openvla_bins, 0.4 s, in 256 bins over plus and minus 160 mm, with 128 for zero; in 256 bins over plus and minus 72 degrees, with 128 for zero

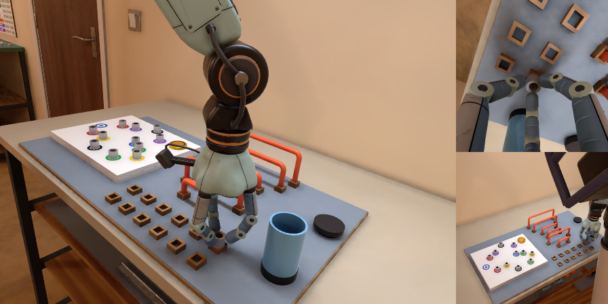R -14 127 494, -9 91 41, 64 -26 72, 21, tips 0 -18 147, 16 9 147, -16 10 147. Base. Camera 362, 9 -91 -40

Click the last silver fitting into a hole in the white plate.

127 133 129 128 128 128 2 128 132 125 122 125 124 133 124 124 128 128 128
